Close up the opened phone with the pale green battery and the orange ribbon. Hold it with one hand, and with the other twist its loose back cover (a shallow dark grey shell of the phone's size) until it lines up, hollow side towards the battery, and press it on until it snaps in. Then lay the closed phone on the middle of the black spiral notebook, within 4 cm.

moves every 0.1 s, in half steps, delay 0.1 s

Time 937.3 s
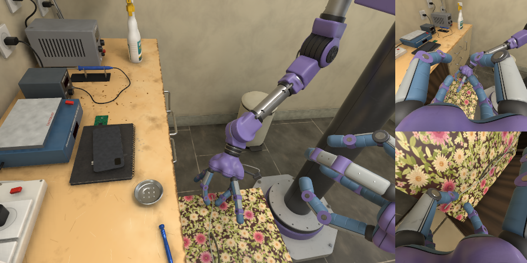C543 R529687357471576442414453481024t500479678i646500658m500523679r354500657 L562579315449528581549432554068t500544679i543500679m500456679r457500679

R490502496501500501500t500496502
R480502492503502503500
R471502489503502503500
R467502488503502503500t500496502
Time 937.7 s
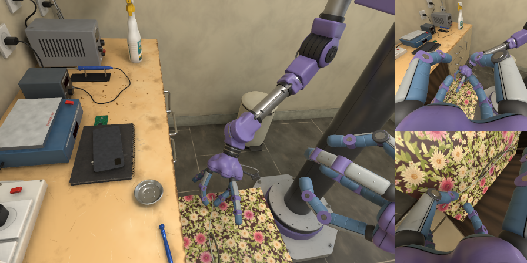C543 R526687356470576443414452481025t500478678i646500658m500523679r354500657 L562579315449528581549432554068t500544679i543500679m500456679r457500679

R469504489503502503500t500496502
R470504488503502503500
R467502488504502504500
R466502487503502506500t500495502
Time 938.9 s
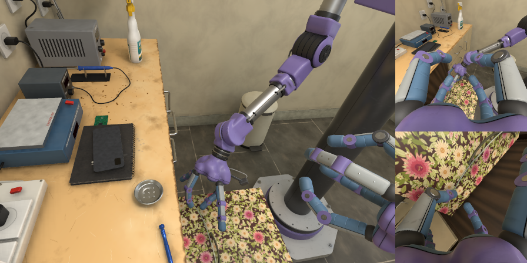C543 R516681352466577446415450481029t500474680i646500658m500523679r354500657 L562579315449528581549432554068t500544679i543500679m500456679r457500679

R520470514496496496500t500502499
R510486507
hold
hold
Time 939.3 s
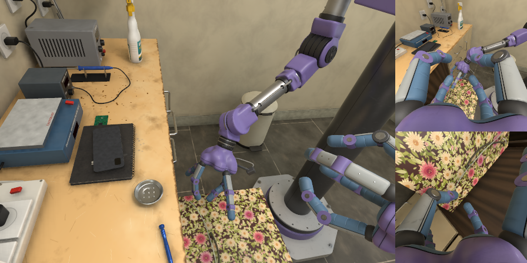C543 R520676355469576443415451481026t500477679i646500658m500523679r354500657 L562579315449528581549432554068t500544679i543500679m500456679r457500679

hold
R500492503t500495500m500506500
R503484506500500497500t500485500m500515500
R506470511
R507456515501500496500t500492500
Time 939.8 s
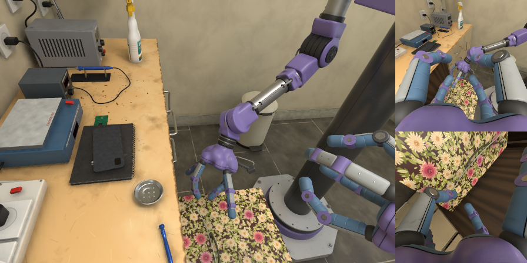C543 R521673356470577443414452481045t500467679i646500658m500532679r354500657 L562579315449528581549432554068t500544679i543500679m500456679r457500679

R510444518500500494500
R509436520501500493500
R510432524501500493500
R510428524500498492500
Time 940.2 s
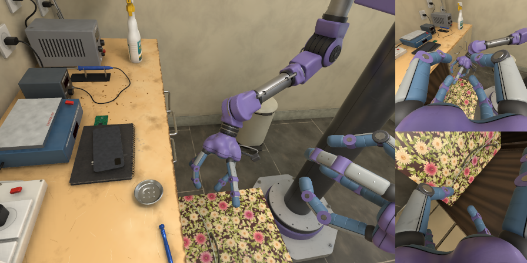C543 R523659360473578444412456481055t500462679i646500658m500538679r354500657 L562579315449528581549432554068t500544679i543500679m500456679r457500679

R510430524500498492500
R509434522500500494500
R510442521500500494500
R509448517500498494500
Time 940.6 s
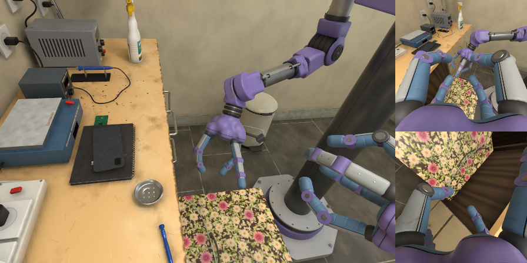C543 R526647365477579444411460481056t500462679i646500658m500538679r354500657 L562579315449528581549432554068t500544679i543500679m500456679r457500679

R506464511501498496500
R504478507
R500490503500500497500
hold
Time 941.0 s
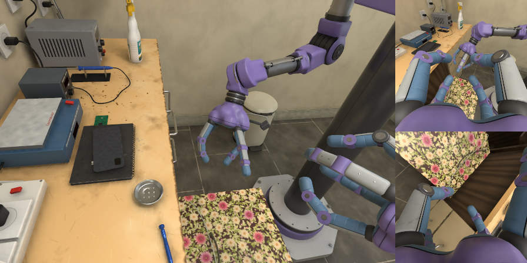C543 R527640367479580444410462480056t500462679i646500658m500538679r354500657 L562579315449528581549432554068t500544679i543500679m500456679r457500679

hold
hold
hold
hold
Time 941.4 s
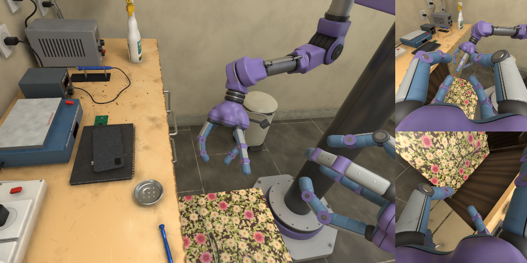C543 R527640367479580444409463480056t500462679i646500658m500538679r354500657 L562579315449528581549432554068t500544679i543500679m500456679r457500679

hold
hold
hold
hold
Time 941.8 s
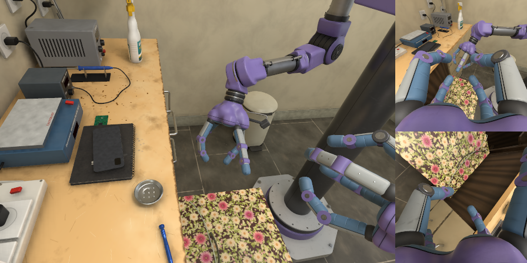C543 R526640367479580444409463480056t500462679i646500658m500538679r354500657 L562579315449528581549432554068t500544679i543500679m500456679r457500679

hold
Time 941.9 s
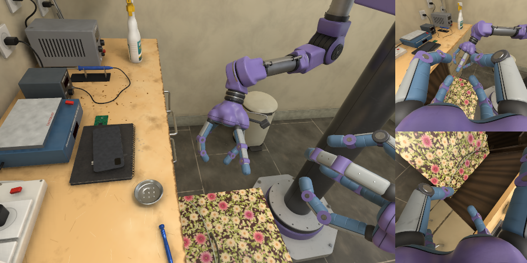C543 R526640367479580444409463480056t500462679i646500658m500538679r354500657 L562579315449528581549432554068t500544679i543500679m500456679r457500679

hold
hold
hold
hold
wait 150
done
